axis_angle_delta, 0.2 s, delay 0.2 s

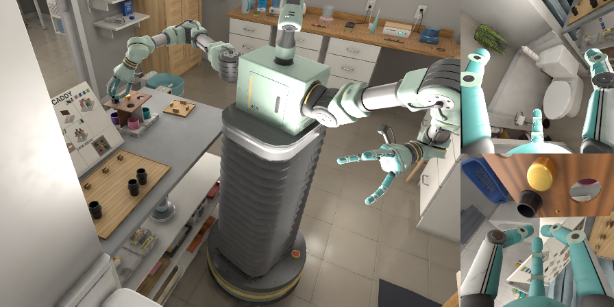R 315 -655 188, 46 -29 -84, 48 87 -4, 13, tips 0 -15 146, 12 7 146, -12 7 146. L 197 396 321, 85 -48 -21, -53 -80 -29, 142, tips 0 82 147, 71 -41 147, -71 -41 147. Base. Camera 939 545 897, -60 -50 -63, -66 75 5

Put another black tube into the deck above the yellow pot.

right position: 7.0 8.2 0.2; rotation: 0.07 -0.10 0.99 6.3; gripper: 1.5; thumb: 0.0 -0.1 0.0; index: 0.1 0.0 0.1; middle: -0.2 0.1 0.1
left position: 0.1 0.0 0.0
base: 0.0 0.0 0.0
